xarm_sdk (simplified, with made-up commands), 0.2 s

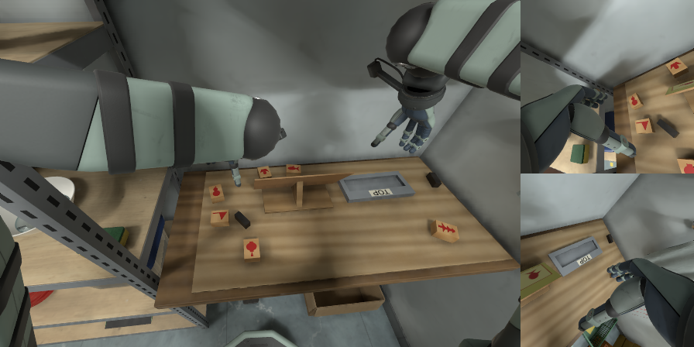R 491 -317 1178, -6 25 -97, 26 -93 -26, 81, tips 13 -10 103, 18 89 104, 3 90 105, -11 90 102. L 472 62 1127, -1 0 -100, -83 -56 1, 81, tips 13 10 103, 18 -89 104, 3 -89 105, -11 -90 102. Base. Head -2 47. Camera 134 -6 1470, 68 -2 -73, -4 -100 0
right.set_servo_cartesian([490.8, -317.1, 1177.8, -164.9, -0.4, 15.2])
right.set_gripper_position(850)
right.move_thumb(12.5, -10.4, 103.3)
right.move_index(17.7, 89.0, 104.3)
right.move_middle(3.3, 89.6, 105.3)
right.move_ring(-10.5, 89.9, 102.2)
left.set_servo_cartesian([471.9, 61.6, 1126.5, 179.5, 0.2, -55.6])
left.set_gripper_position(850)
left.move_thumb(12.6, 10.3, 103.3)
left.move_index(17.7, -89.0, 104.3)
left.move_middle(3.4, -89.5, 105.3)
left.move_ring(-10.6, -90.1, 102.1)
base.move(0.0, 0.0, 0.0)
head.move(-2.1, 46.6)

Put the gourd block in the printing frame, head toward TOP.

right.set_servo_cartesian([490.6, -316.6, 1178.1, -165.0, -0.5, 15.2])
left.set_servo_cartesian([471.7, 62.1, 1126.5, 179.5, 0.1, -55.6])
base.move(26.9, -4.6, 6.4)
